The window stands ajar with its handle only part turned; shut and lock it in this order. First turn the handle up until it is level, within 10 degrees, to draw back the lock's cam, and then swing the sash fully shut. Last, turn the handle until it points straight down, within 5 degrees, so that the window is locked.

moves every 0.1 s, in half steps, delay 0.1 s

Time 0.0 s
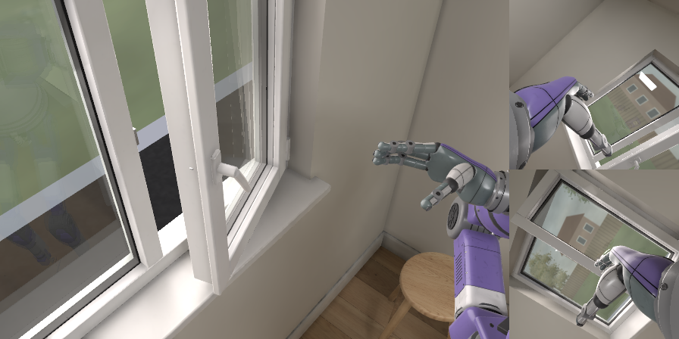C544 R552630384408488463463494593096t515488623i521606624m504606625r487607622e610701419 L529631266461503592592502539096t515512623i521394624m504394625r487393622e556684182

hold
Rt507504501i500503499m500501500
Rt537527501i501509496m500509499r500504499
Rt558557487i503525486m500522495r499513495
Rt550582467i505530479m500539482r497528485
Rt510587453i505527478m500535479r496531480
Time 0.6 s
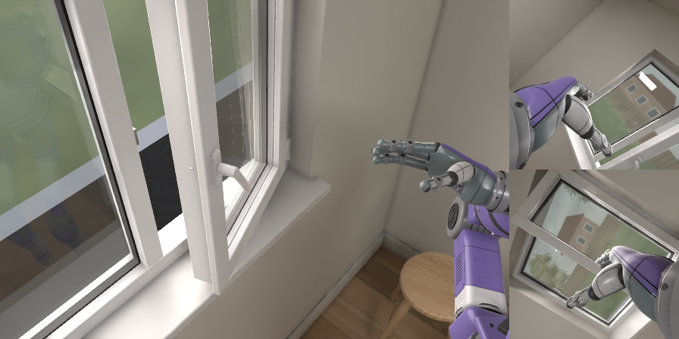C544 R552630384408488463463494593081t565526619i523622617m504623623r487616619e610701419 L529631266461503592592502539096t515512623i521394624m504394625r487393622e556684182

Rt485561464i503516485r496521484
Ri501505495
Rt488510496i500502498m501501499
Rt496502500i498480512m501489509r500496504
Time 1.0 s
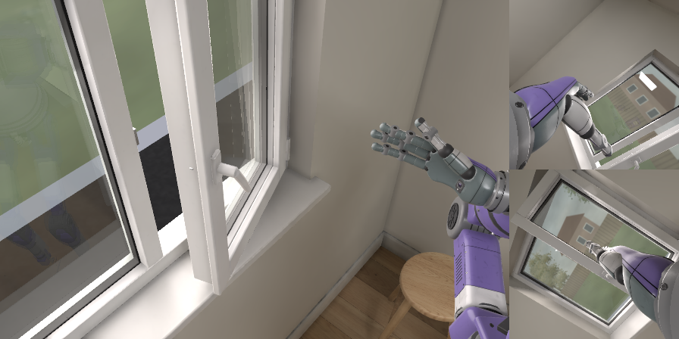C544 R552630384408488463463494593031t562600576i527640601m504651604r483642600e610701419 L529631266461503592592502539096t515512623i521394624m504394625r487393622e556684182

Rt502498502i497457512m501464516r502477513
Rt501497503i497447502m500444510r503454512
Rt501498502i498462492m500450497r503451503
Rt502498501m500470492r502463494
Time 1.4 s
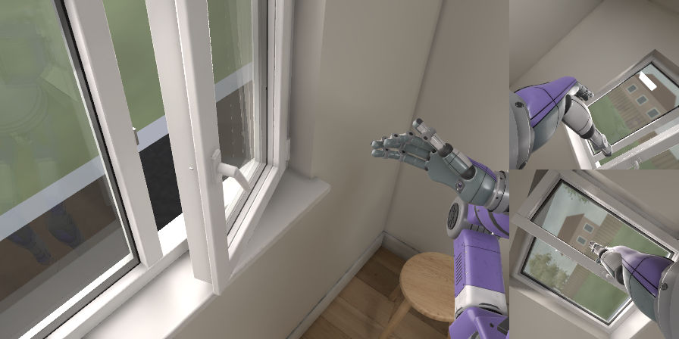C544 R552630384408488463463494593000t561599579i523590610m505604619r485606614e610701419 L529631266461503592592502539096t515512623i521394624m504394625r487393622e556684182

Rt503498500i500495497
Rt503498501r501493497
Rt503497501r500497498
R497492498504500500500t501498501r500498498
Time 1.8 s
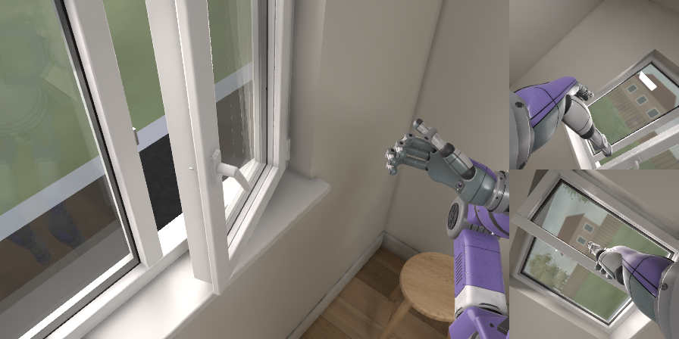C544 R552630384408488463463494593000t564597579i523581605m505585611r487580607e610701419 L529631266461503592592502539096t515512623i521394624m504394625r487393622e556684182

R494482494514500500500t500499500
R485472490525500502500
R474464488532496502500
R461466494534490503500
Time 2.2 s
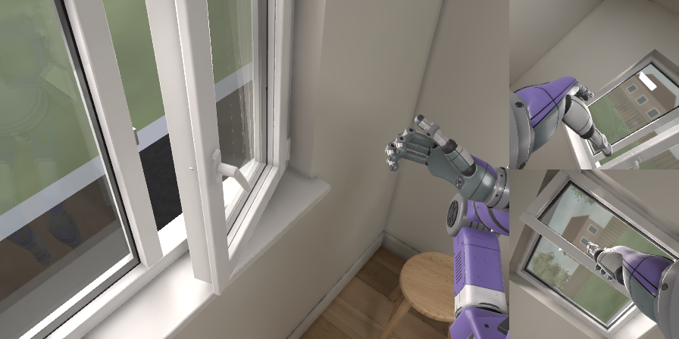C544 R550626382408492461463481591000t564596580i523581605m505585611r487578606e608697419 L529631266461503592592502539096t515512623i521394624m504394625r487393622e556684182

R448474503533484504500
R436488511532480506500e477526507
R430502520526478507500
R428514530522478510500
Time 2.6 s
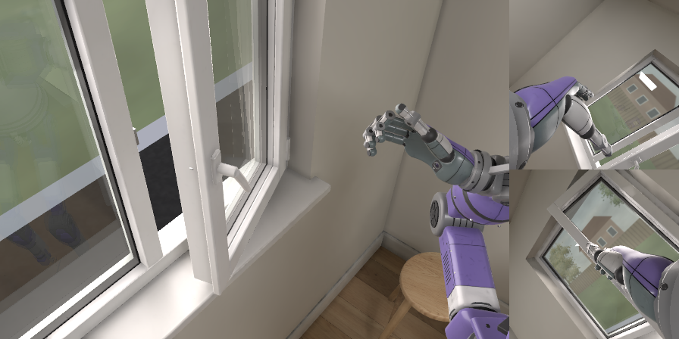C544 R538622382414501450454460579000t564596580i523581605m505585611r487578606e603700420 L529631266461503592592502539096t515512623i521394624m504394625r487393622e556684182

R423528539520480513500
R416540546519482519500
R414552549517486525500
R424556549517492530500
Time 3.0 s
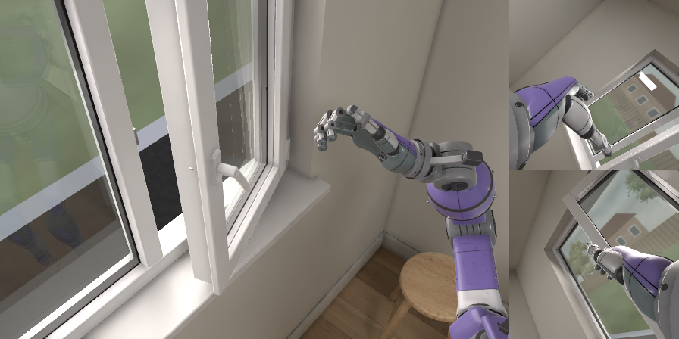C544 R522628389422500438449443564000t564596580i523581605m505585611r487578606e610707419 L529631266461503592592502539096t515512623i521394624m504394625r487393622e556684182

R433556545515498533500
R444554540511504535500
R452550538505510537500
R462546533503514535500e478532500
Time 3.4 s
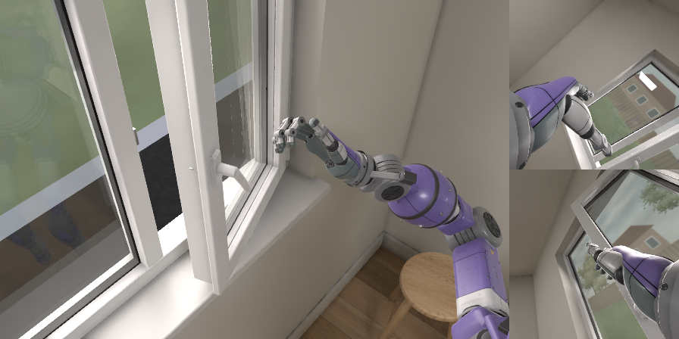C544 R508639397423487437465427558000t564596580i523581605m505585611r487578606e610711418 L529631266461503592592502539096t515512623i521394624m504394625r487393622e556684182

R470544528503516533500e473530502
R477538525500520533500
R481534526495522530500
R486536526492524528500
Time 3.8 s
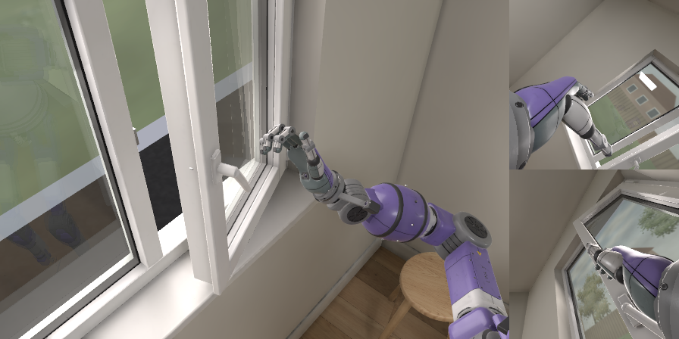C544 R502647404422468447492421561000t564596580i523581605m505585611r487578606e605715419 L529631266461503592592502539096t515512623i521394624m504394625r487393622e556684182

R489530524491526525500
R492530523489528524500
R495530523486528522500
R496530521483528520500
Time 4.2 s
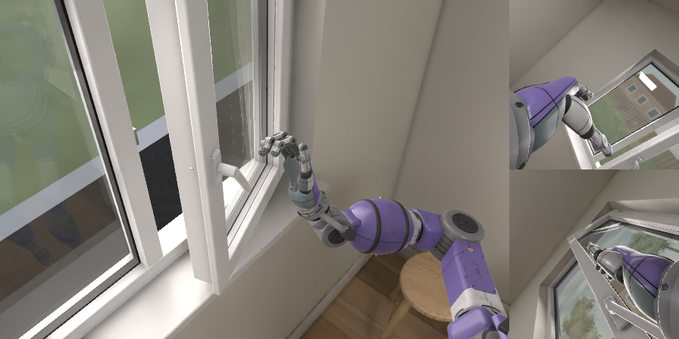C544 R500653410421450466518427565000t564596580i523581605m505585611r487578606e601714420 L529631266461503592592502539096t515512623i521394624m504394625r487393622e556684182

R497530519482528517500
R497532519480528513500
R495532518477528509500
R495534518477530507500
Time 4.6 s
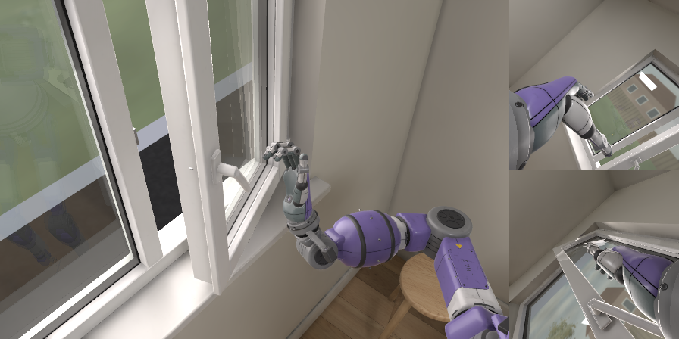C544 R499660416422437494542441569000t564596580i523581605m505585611r487578606e595711421 L529631266461503592592502539096t515512623i521394624m504394625r487393622e556684182

R495536516475528503500
R494538513474528500500
R494538510473526497500
R491538506472524492500
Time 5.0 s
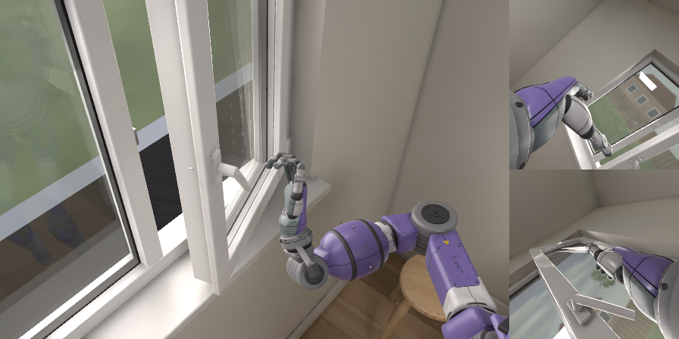C544 R499667419424438518555452569000t564596580i523581605m505585611r487578606e587707421 L529631266461503592592502539096t515512623i521394624m504394625r487393622e556684182

R492542502471524489500
R491540499474522486500
R492534495478516486500
R492526495483512486500
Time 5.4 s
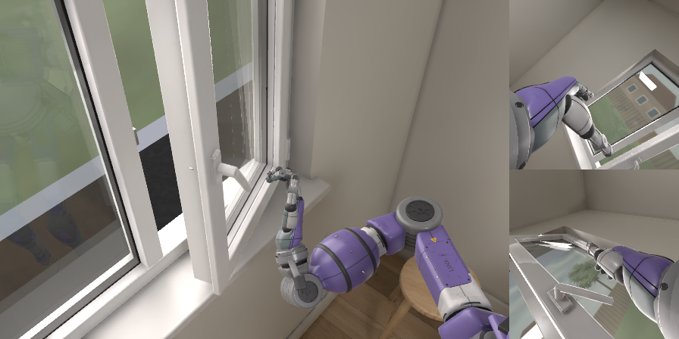C544 R497676421423451541562460568000t564596580i523581605m505585611r487578606e579704420 L529631266461503592592502539096t515512623i521394624m504394625r487393622e556684182

R494518494489508488500
R496512495494504491500
R498506496496502495500
R498504499
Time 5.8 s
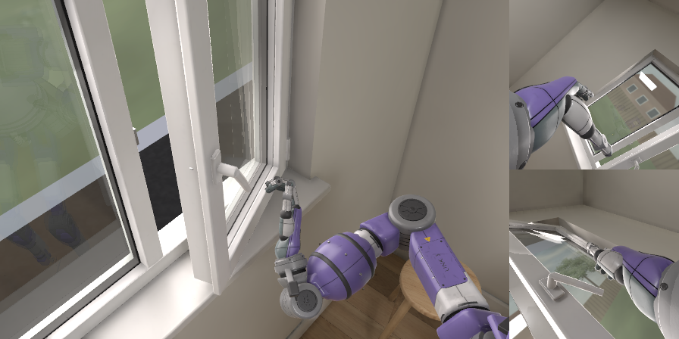C544 R496680420422460548562460568000t564596580i523581605m505585611r487578606e577703420 L529631266461503592592502539096t515512623i521394624m504394625r487393622e556684182

hold
hold
R494492510500502500500
R483484520
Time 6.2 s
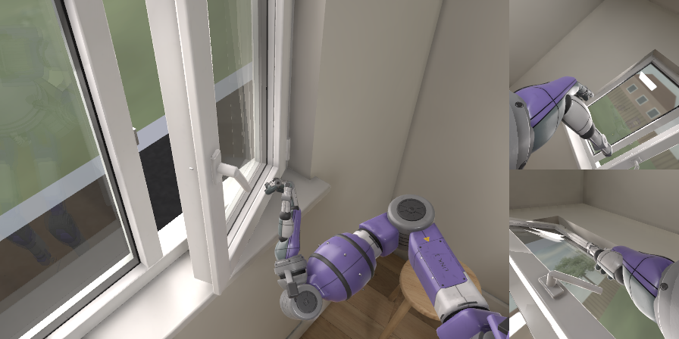C544 R496680420422460549562460568000t564596580i523581605m505585611r487578606e577702420 L529631266461503592592502539096t515512623i521394624m504394625r487393622e556684182

R469478526
R458476528
R449478527
R448482522i500492496m500491496r501492496
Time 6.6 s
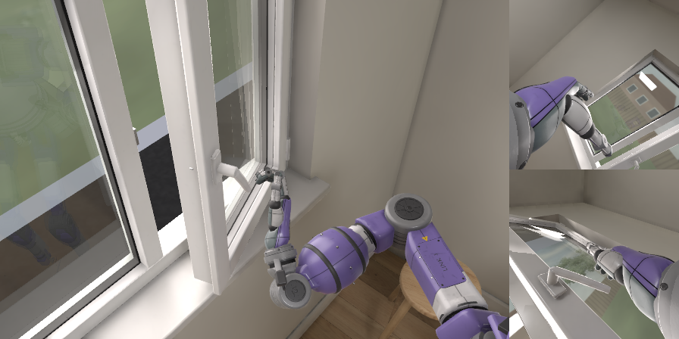C544 R487675426423460549563461567000t564596580i523581605m505585611r487578606e572700419 L529631266461503592592502539096t515512623i521394624m504394625r487393622e556684182

R455486514i500487493m500485492r501486492e464490489
R466492509i500488493m500486492r501487492e472496492
R476496504i499489492m500488491r500488491
R486496503i499490491m500489490r500490490
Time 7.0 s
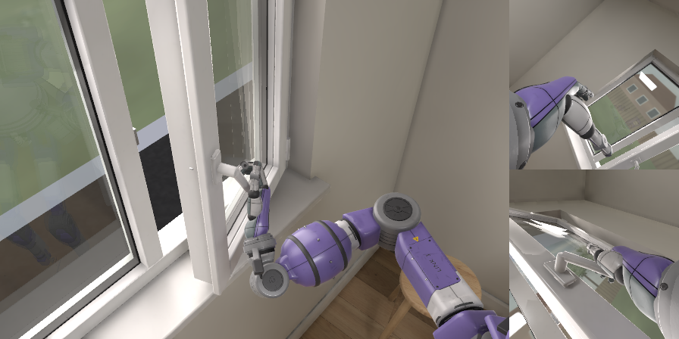C544 R479673428423460549563460567000t564596580i523568598m505570603r488564597e566698417 L529631266461503592592502539096t515512623i521394624m504394625r487393622e556684182

Ri500492490m500491489r500491490
R497500501i500493490m500492489r500493489
Ri500494490m500494489r500494489
Ri500494490m501493488r500501502
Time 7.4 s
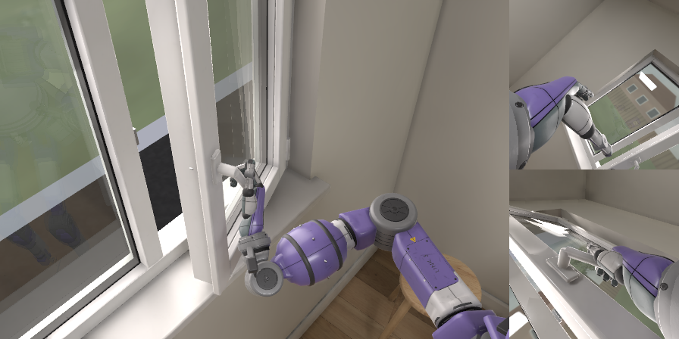C544 R478673428423460549563461567000t564596580i522557585m505558589r488553584e565698417 L529631266461503592592502539096t515512623i521394624m504394625r487393622e556684182

Ri500499499m500493488
R498500499i500502503m500494488
Ri500500499m500501500r500500499
Ri500500499m500500499r500499498
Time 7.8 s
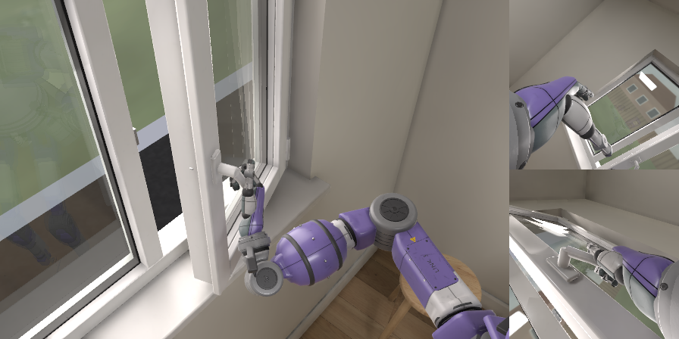C544 R478673428422460549563460567000t564596579i522555583m505550574r488555587e565698417 L529631266461503592592502539096t515512623i521394624m504394625r487393622e556684182

Ri500499498m500500499
Ri500499498m500500498r500498497
Ri500499497m500500498
Ri500499497m500500498r500498497
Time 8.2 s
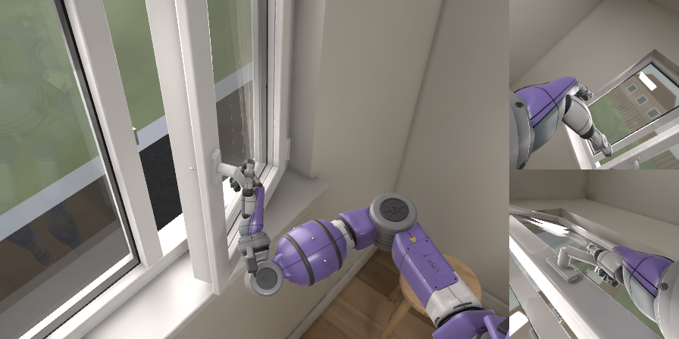C544 R478673428422461549563460567000t564596579i522553580m505551574r488553584e565698417 L529631266461503592592502539096t515512623i521394624m504394625r487393622e556684182

R500500500i500499497m500500497r500498497
Ri500499497m500500497
R502500501i500499497m500500497r500499497
Ri500499497m500500497r500499497
R502498501i500499497m500500497
Ri500499497m500500497r500499497
